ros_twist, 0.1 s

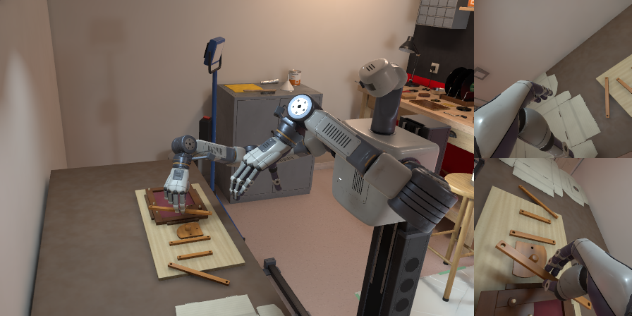R 617 -276 928, 0 1 -100, 46 89 0, 11, tips 15 32 125, 24 58 125, 7 58 125, -10 40 63, -22 39 57. L 519 141 1193, 0 0 -100, -100 0 0, 96, tips 15 12 123, 21 -106 124, 4 -106 125, -13 -107 122, -28 -104 102. Base. Camera 893 979 1651, -33 -86 -38, -94 34 4

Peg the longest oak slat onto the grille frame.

right_twist: {linear: {x: 0.018, y: -0.224, z: 0.000}, angular: {x: 0.02, y: 0.02, z: -0.67}}
right_gripper: {position: 0.000}
right_thumb: {thumb_x: 0.000, thumb_y: 0.000, thumb_z: 0.000}
right_index: {index_x: 0.000, index_y: 0.000, index_z: 0.000}
right_middle: {middle_x: 0.000, middle_y: 0.000, middle_z: 0.000}
right_ring: {ring_x: 0.000, ring_y: 0.000, ring_z: 0.000}
right_little: {little_x: 0.000, little_y: 0.000, little_z: 0.000}
left_twist: {linear: {x: 0.000, y: 0.000, z: 0.000}, angular: {x: 0.00, y: 0.00, z: 0.00}}
left_gripper: {position: 0.096}
left_thumb: {thumb_x: 0.000, thumb_y: 0.000, thumb_z: 0.000}
left_index: {index_x: 0.000, index_y: 0.000, index_z: 0.000}
left_middle: {middle_x: 0.000, middle_y: 0.000, middle_z: 0.000}
left_ring: {ring_x: 0.000, ring_y: 0.000, ring_z: 0.000}
left_little: {little_x: 0.000, little_y: 0.000, little_z: 0.000}
cmd_vel: {linear: {x: 0.000, y: 0.000}, angular: {z: 0.00}}
